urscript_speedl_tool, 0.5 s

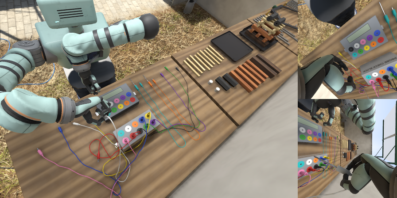R -75 430 148, 56 78 -28, 52 -7 85, 2, tips 14 28 90, 15 48 91, 5 38 53. L -146 546 297, 62 40 -68, 46 -88 -10, 10, tips 14 -23 91, 15 -56 92, 5 -36 62. Base. Camera 1584, 12 88 46, 99 -14 0

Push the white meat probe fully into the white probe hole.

speedl(in_tool([0.038, 0.099, 0.190, -0.08, -0.68, -0.24]), a=5) # right
rq_move(255) # right
set_thumb([0.000, 0.000, 0.000]) # right
set_index([0.000, 0.000, 0.000]) # right
set_middle([0.000, 0.000, 0.000]) # right
speedl(in_tool([0.001, 0.000, 0.001, 0.00, 0.00, 0.00]), a=5) # left
rq_move(223) # left
set_thumb([0.000, 0.000, 0.000]) # left
set_index([0.000, 0.000, 0.000]) # left
set_middle([0.000, 0.000, 0.000]) # left
set_base([0.000, 0.000, 0.000])
